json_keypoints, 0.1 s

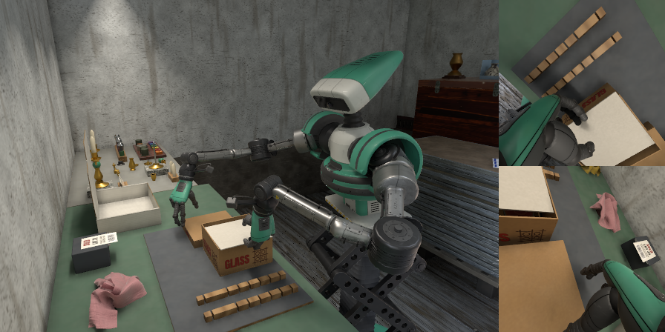R 610 -211 84, -15 -19 -97, 59 77 -25, 96, tips 15 -10 124, 24 103 125, 6 103 125, -10 40 66, -21 40 59. L 437 100 147, 19 -86 -48, 10 -47 88, 36, tips 15 -22 125, 24 -72 125, 6 -72 125, -10 -40 66, -21 -39 60. Base. Camera 610 1021 651, -19 -94 -29, -98 20 -2
{"right": {"points": [628.6, -187.9, 199.8, 576.4, -255.8, 97.7, 644.5, -166.3, 69.3], "thumb": [14.9, -9.5, 123.8], "index": [24.0, 102.9, 125.3], "middle": [6.1, 102.9, 125.5], "ring": [-9.8, 40.3, 65.8], "little": [-20.9, 39.5, 59.5]}, "left": {"points": [415.1, 203.3, 204.2, 440.1, 87.4, 171.0, 434.6, 113.6, 122.1], "thumb": [15.2, -21.7, 124.6], "index": [23.6, -72.4, 125.3], "middle": [6.4, -72.5, 125.2], "ring": [-9.7, -40.4, 65.9], "little": [-21.0, -39.0, 59.6]}, "base": [0.0, 0.0, 0.000]}

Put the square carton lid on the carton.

{"right": {"points": [628.8, -187.9, 199.7, 576.7, -255.6, 97.6, 644.6, -166.4, 69.2], "thumb": [15.0, -9.5, 124.3], "index": [24.1, 102.9, 125.9], "middle": [6.0, 103.2, 125.4], "ring": [-9.9, 40.3, 65.5], "little": [-21.4, 39.5, 58.9]}, "left": {"points": [417.1, 195.5, 203.9, 442.2, 79.5, 170.5, 436.6, 105.7, 121.8], "thumb": [15.4, -21.8, 124.6], "index": [23.9, -72.7, 125.3], "middle": [6.3, -72.6, 125.2], "ring": [-9.7, -40.5, 66.1], "little": [-20.9, -39.7, 58.7]}}
